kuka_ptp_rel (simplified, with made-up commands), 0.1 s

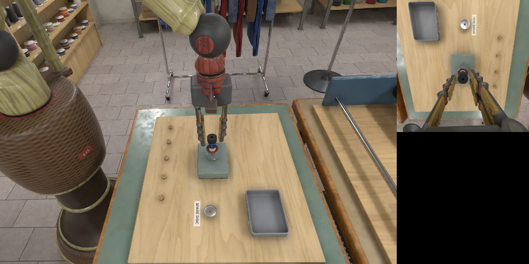R joints -9 25 25 79 0 51 -107, 668 99 134, 0 -1 -100, -90 -44 0, 37. Torso joints 258. Camera 864 -332 623, -34 62 -71, 90 43 -6

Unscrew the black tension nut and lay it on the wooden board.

PTP_REL {A1 0.05, A2 -0.02, A3 0.00, A4 -0.03, A5 0.06, A6 0.15, A7 11.75}
